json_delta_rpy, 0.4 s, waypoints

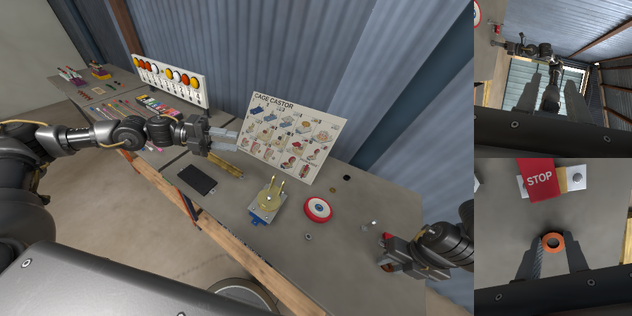R 337 -414 14, 0 0 -100, -33 -94 0, 30. L 441 104 324, 0 -100 0, 0 0 100, 34. Base. Camera 129 19 596, 68 16 -72, 23 -97 0

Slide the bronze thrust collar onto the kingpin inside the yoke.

{"right": {"position": {"x": 2.4, "y": 7.5, "z": 14.3}, "rotation": {"roll": 0.1, "pitch": -0.1, "yaw": 0.0}, "grip": 0.23}, "left": {"position": {"x": 0.0, "y": 0.3, "z": 0.0}}}
